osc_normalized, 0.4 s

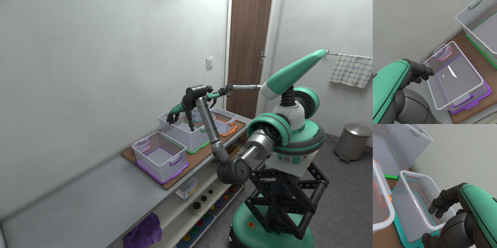R 703 -138 93, 25 26 -93, 66 67 36, 33, tips 15 23 124, 23 71 125, 6 71 125, -10 40 66, -22 39 59. L 354 472 360, 0 0 -100, -100 0 0, 96, tips 15 12 123, 21 -106 124, 4 -106 125, -13 -107 122, -28 -104 102. Base. Camera -232 1009 866, 61 -58 -54, -71 -70 -6

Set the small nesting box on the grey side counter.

[-0.004, 0.002, -0.123, 0.000, 0.000, 0.000, 0.30, 0.000, 0.000, 0.000, 0.000, 0.000, 0.000, 0.000, 0.000, 0.000, 0.000, 0.000, 0.000, 0.000, 0.000, 0.000, 0.000, 0.000, 0.000, 0.000, 0.000, 0.000, -1.00, 0.000, 0.000, 0.000, 0.000, 0.000, 0.000, 0.000, 0.000, 0.000, 0.000, 0.000, 0.000, 0.000, 0.000, 0.000, 0.000, 0.000, 0.000]
